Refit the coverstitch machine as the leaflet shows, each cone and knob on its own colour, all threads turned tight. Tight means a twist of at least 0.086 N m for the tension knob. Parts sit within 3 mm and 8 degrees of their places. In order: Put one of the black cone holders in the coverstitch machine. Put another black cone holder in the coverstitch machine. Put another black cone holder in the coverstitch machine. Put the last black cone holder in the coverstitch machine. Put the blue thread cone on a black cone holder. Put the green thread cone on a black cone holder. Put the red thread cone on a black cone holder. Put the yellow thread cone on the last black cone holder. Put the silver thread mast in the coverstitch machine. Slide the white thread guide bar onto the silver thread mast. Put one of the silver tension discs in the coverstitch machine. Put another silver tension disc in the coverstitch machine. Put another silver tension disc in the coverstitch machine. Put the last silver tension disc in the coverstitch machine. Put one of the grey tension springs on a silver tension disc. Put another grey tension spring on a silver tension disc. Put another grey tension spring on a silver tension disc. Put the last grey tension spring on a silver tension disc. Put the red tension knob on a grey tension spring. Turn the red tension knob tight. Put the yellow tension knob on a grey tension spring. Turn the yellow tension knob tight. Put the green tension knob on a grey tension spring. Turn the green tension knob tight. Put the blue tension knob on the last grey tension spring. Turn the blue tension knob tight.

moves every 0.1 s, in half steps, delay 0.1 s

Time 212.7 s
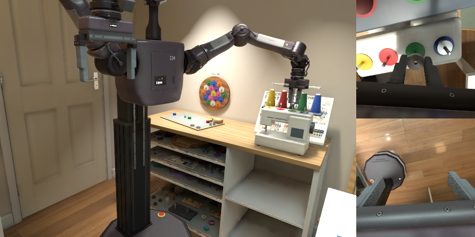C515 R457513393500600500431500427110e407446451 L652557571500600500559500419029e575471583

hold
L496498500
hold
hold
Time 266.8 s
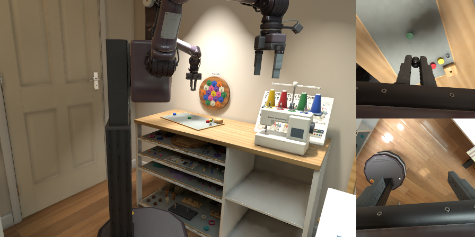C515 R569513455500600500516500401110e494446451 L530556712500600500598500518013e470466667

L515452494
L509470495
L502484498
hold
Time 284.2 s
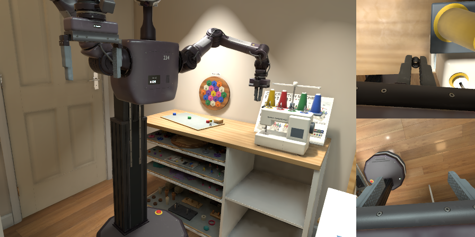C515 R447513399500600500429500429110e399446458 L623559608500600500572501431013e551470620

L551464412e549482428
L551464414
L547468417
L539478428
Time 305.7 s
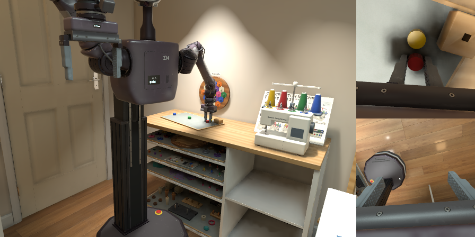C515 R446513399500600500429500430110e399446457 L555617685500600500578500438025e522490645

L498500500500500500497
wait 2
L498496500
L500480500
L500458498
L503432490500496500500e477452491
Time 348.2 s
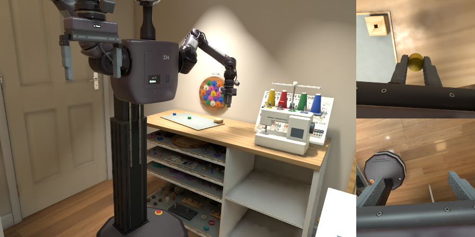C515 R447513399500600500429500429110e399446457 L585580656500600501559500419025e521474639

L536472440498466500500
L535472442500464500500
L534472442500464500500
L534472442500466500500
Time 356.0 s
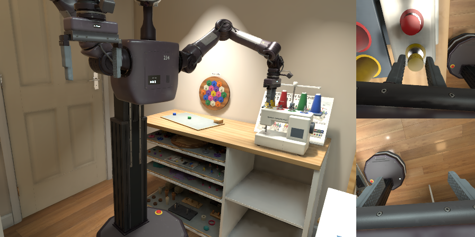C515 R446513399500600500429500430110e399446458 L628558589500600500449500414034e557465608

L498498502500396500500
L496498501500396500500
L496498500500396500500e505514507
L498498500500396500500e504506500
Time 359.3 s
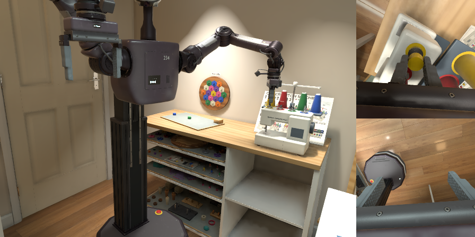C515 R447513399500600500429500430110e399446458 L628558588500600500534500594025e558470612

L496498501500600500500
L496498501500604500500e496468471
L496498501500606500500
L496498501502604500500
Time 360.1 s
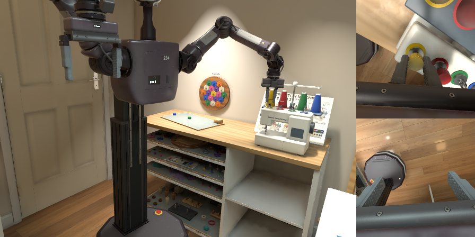C515 R447513399500600500429500429110e399446458 L628558588500600500589500455025e555458602

L496498501500604500500e499484476
L496498501500604500500e501494488
L496498501500604500500e502500498
L496498501500604500500e502502496
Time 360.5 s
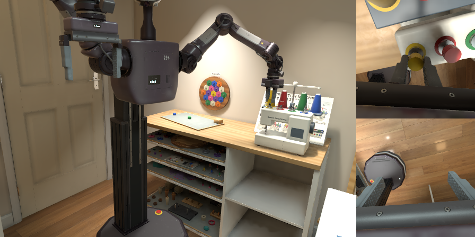C515 R447513399500600500429500429110e399446458 L628558588500600500539500408025e555456600

L496498501500604500500e503500492
L496498501500604498500e503500494
L496498501500604498500e502500496
L496498501500604500500e504502497
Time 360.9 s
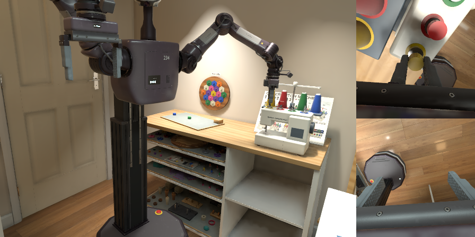C515 R447513399500600500429500430110e399446458 L628558589500600500452500412025e555456599

L498498502502604500500e504504499
L498498502502604500500e504502497
L498498502500604500500e504502497
L498498502500604500500e503500494
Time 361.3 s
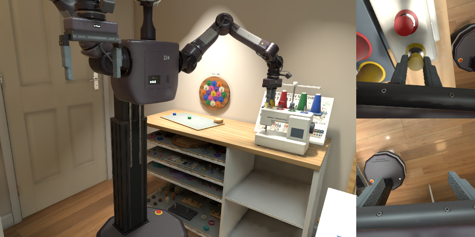C515 R447513399500600500429500430110e399446458 L628558589500600500407500464025e555456599

L498498502500604500500e502500496
L498498502500604500500e502500496
L498498502500604500500
L498498502500598500500
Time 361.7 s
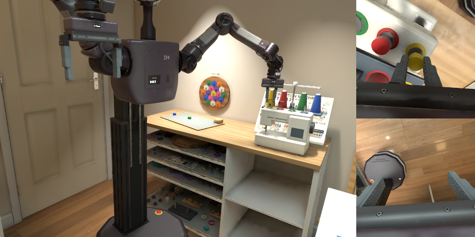C515 R446513399500600500429500430110e399446458 L628559589500600500413500550025e555455598

L496498501500560500500
hold
L496498501500502500500
hold
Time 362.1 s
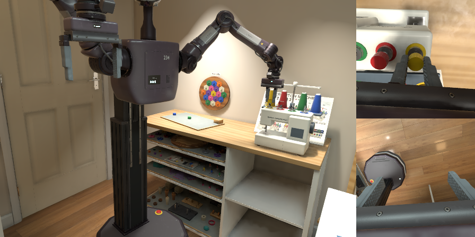C515 R447513399500600500429500429110e399446458 L628559589500600500424500564025e555454595

L496498501500500500509
hold
hold
hold
L500498500500492500500
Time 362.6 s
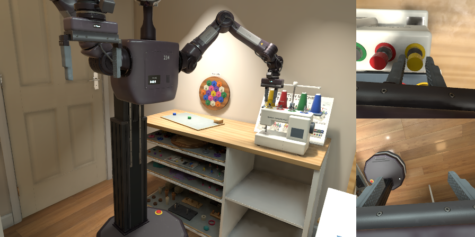C515 R446513399500600500429500429110e399446458 L628559589500600500424500565034e555454595

L500498500500454500500
L498498500500416500500
L496498500500400500500
L496498501500396500500e508526533
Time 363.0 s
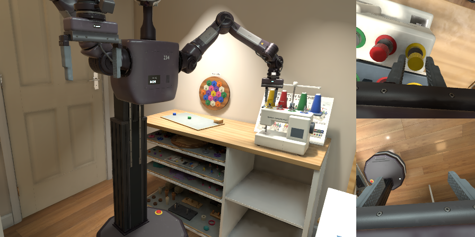C515 R447513399500600500429500429110e399446458 L628558589500600500401500516034e555456600

L498498502500394500500
L498498500500396500500
L496498500500396500500
L498498500500396500500
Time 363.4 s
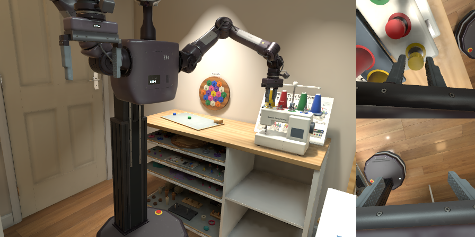C515 R447513399500600500429500430110e399446458 L628558589500600500415500448034e556462607

L498498500500396500500
L496498500500396500500
L496498501500396500500
L498500502502398500500
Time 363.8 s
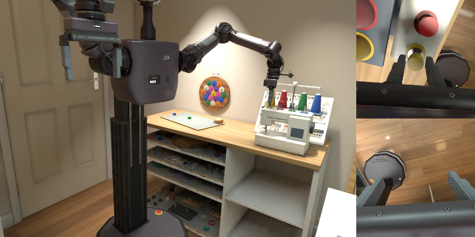C515 R447513399500600500429500430110e399446458 L628558589500600499478499402034e558468612

L498498500502398500500e506512501
L496498500500396500500e502500496
L496498500500396500500e500498496
L498498502500396500500e502500496
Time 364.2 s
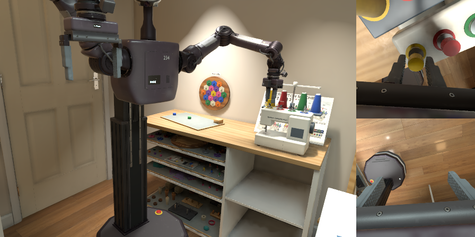C515 R447513399500600500429500430110e399446458 L628559588500600500555500416034e558470612

L498498502500396500500e502500496
L498498500500394500500e502504500
L496498500500396500500e502502498
L496498500500396500500e500496496
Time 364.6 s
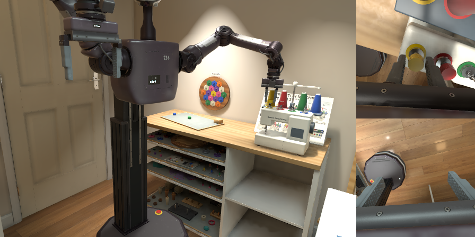C515 R447513399500600500429500430110e399446458 L628559589500600500598500482034e558470613

L496498501500396500500e502500496
L498498502500396500500e502500496
L498498500500396500500e503496492
L498498500500396500500e502500498
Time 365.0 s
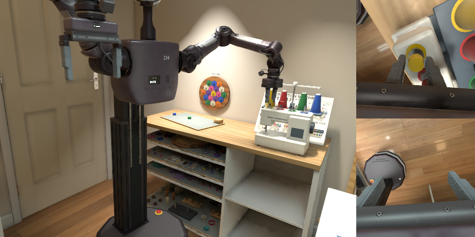C515 R447513399500600500429500430110e399446458 L628558589500600500576500566034e558470612

L496498501500396500500e502502498
L496498501500402500500e500498496
L496498501500440500500
L498496500500480500500
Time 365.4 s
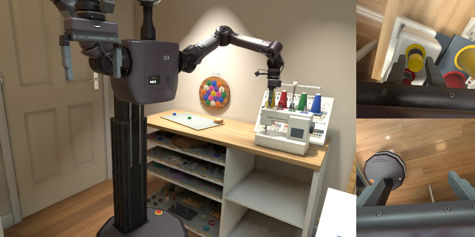C515 R447513399500600500429500429110e399446458 L628559589500600500520500598034e558470612

L498498500
hold
hold
hold
L496498501500500498497
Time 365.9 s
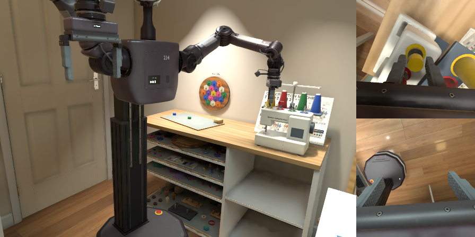C515 R447513399500600500429500430110e399446458 L628559589500600500518500598034e558470612

hold
L498496500500500500500
L498498500
hold
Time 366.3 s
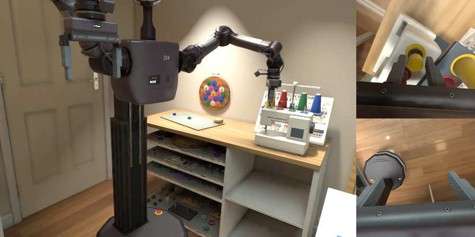C515 R446513399500600500429500430110e399446458 L628558589500600500518500598031e558470612

L498498502500500500497
hold
L496498501500500500497
L496498500
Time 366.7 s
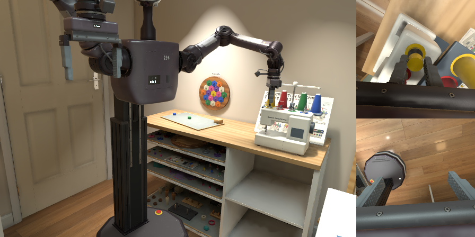C515 R447513399500600500429500430110e399446458 L628559588500600500518500598026e558470612

L496498501500500500497
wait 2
L496498501500524500500
L496498501500566500500
L496498501500594500500
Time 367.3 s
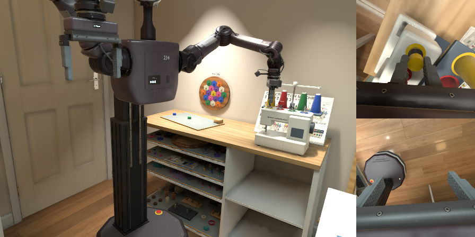C515 R447513399500600500429500430110e399446458 L628559589500600500541500591025e558468611

L496498501500604500500e495470473
L496498501500606500500
L496498501500604498500
L496498501500604498500
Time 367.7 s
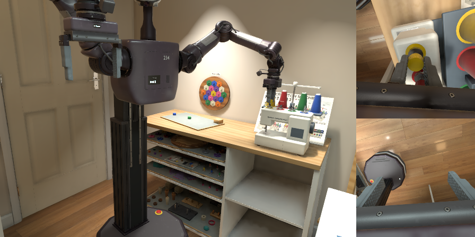C515 R447513399500600500429500430110e399446458 L628559589500600500594500534026e556462607

L496498501500604500500
L496498501502604500500e499472462
L496498501502604500500
L496498501500604500500e499486476
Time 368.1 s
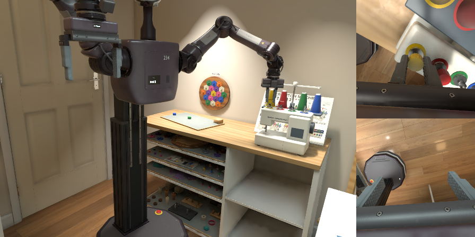C515 R447513399500600500429500430110e399446458 L628559589500600500590500456026e555457600

L496498501500604500500e501498490
L496498501500604500500e502502498
L496498501500604498500e502500496
L496498501500602498500e502502496
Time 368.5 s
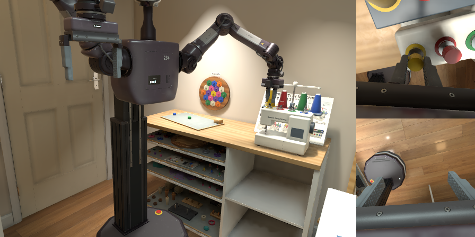C515 R447513399500600500429500430110e399446458 L628559589500600500540500408026e555456599

L496498501500602500500e504502497
L496498501500604500500e504502497
L496498501500606500500e504502497
L496498501500604500500e504502497
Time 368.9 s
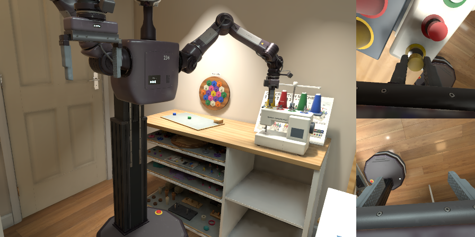C515 R447513399500600500429500430110e399446458 L628559588500600500453500412025e555456599

L496498501500604500500e504502499
L496498501500604500500e502502496
L496498501500604498500e502502496
L496498501500604498500e503500494
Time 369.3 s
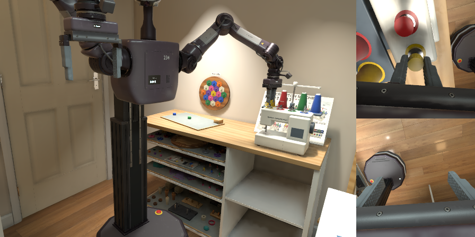C515 R447513399500600500429500429110e399446458 L628559588500600500407500463026e555456599

L496498501500604500500e505500493
L496498501502604500500
L496498501500604500500
L496498501500580500500
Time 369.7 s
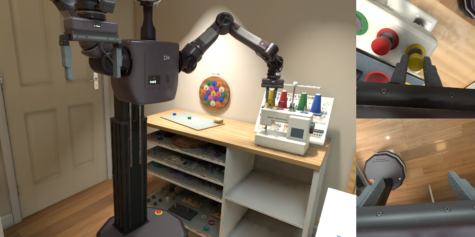C515 R447513399500600500429500430110e399446458 L628559589500600500409500541026e555454596

L496498501500538500500
hold
hold
L496498501500498500509
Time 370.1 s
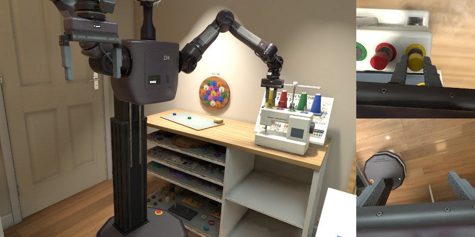C515 R447513399500600500429500430110e399446458 L628559589500600500423500564025e554453594

hold
hold
hold
L498498500500492500500
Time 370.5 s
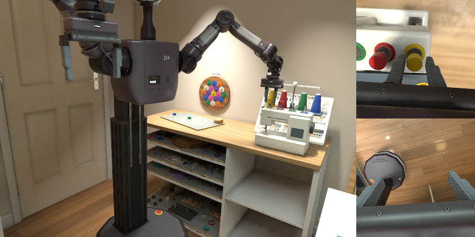C515 R446513399500600500429500429110e399446458 L627559589500600500422500563034e554453594

L500498498500456500500
L500498500500416500500e506518529
L498498502500398500500
L496498501500396500500
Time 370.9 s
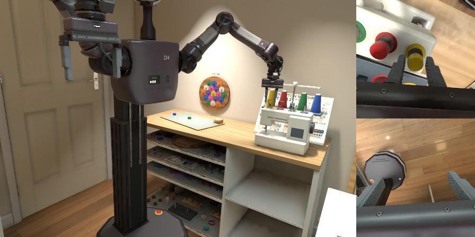C515 R447513399500600500429500429110e399446458 L628559589500600500401500515034e555456599

L498498502500396500500
L498498500500396500500
L498498500500396500500
L498498500500396500500
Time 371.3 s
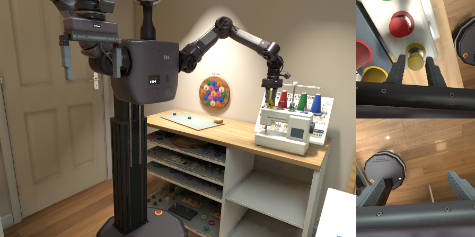C515 R447513399500600500429500430110e399446458 L628559589500600499427499431034e556461606

L498498500500396500500
L496498501502396500500
L496498501502398500500
L498498500500396498500
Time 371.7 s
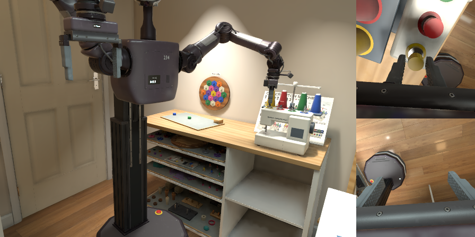C515 R447513399500600500429500430110e399446458 L628559589500600500489500401034e558467610

L498498500500396498500e506522513
L496498501500396500500e506512503
L496498501500396500500e502502496
L498498500500396500500e501496494
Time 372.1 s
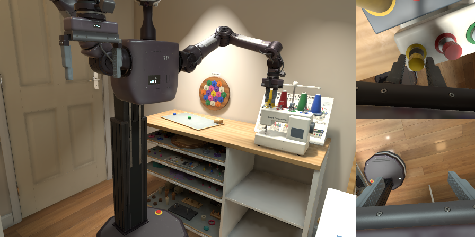C515 R447513399500600500429500429110e399446458 L628559589500600500564500423034e558470613

L498496500500396500500e502500496
L496498500500396500500e502500498
L496498500500396500500e500498496
L498498502500396500500e502500496
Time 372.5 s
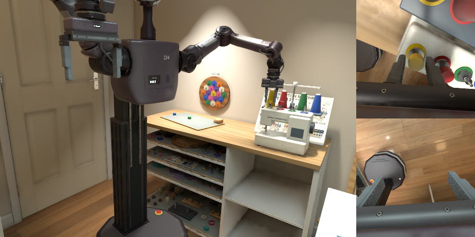C515 R447513399500600500429500429110e399446458 L628559588500600500600500493034e558470612

L498498502500396500500e502500496
L498498500500396500500e502502498
L496498500500396500500e502502498
L496498501500396500500e500498496
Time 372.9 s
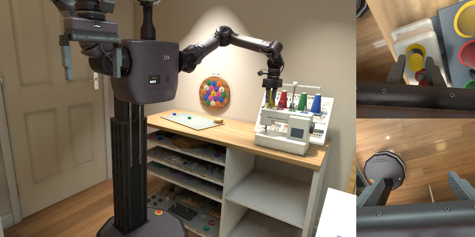C515 R447513399500600500429500429110e399446458 L628559589500600500568500574034e559470613

L496498501500396500500e500500498
L498498500500402498500e502500498
L498498500500440498500
L496498501500480500500
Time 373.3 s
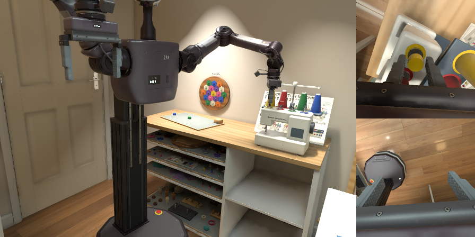C515 R447513399500600500429500430110e399446458 L628559589500600500518500598034e558470613

hold
hold
L498498500500500500497
hold
hold
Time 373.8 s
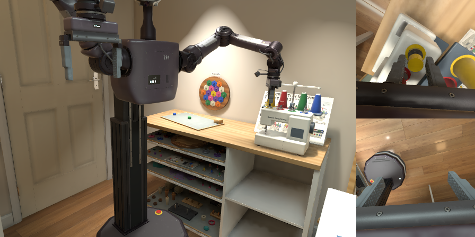C515 R447513399500600500429500429110e399446458 L628559588500600500517500599031e559470613

L496498501500500500497
hold
L496498501500500500497
hold
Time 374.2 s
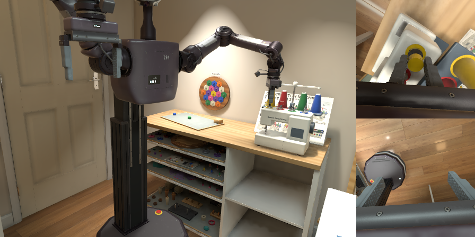C515 R447513399500600500429500430110e399446458 L628559589500600500517500599025e559470613

L498498502500500500497
hold
hold
L498498502500508500500
L498498502500546498500
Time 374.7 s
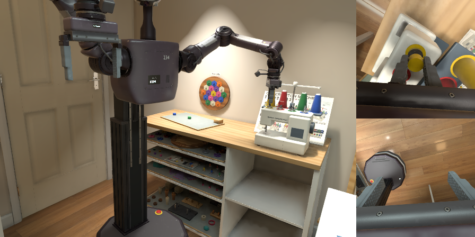C515 R446513399500600500429500430110e399446458 L628559589500600500519500598025e559470612

L498498502500584498500e494476481
L498498502500600500500
L498498502500604500500
L498498500500604500500
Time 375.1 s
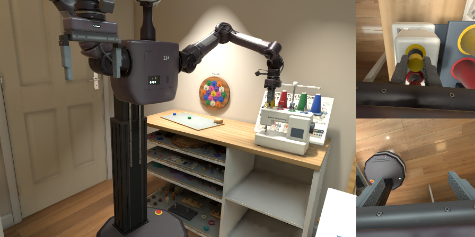C515 R446513399500600500429500430110e399446458 L628559589500600500585500553025e557465609

L498498500500604500500
L498498500500604500500e496470467
L496498501500604500500
L496498501502604500500
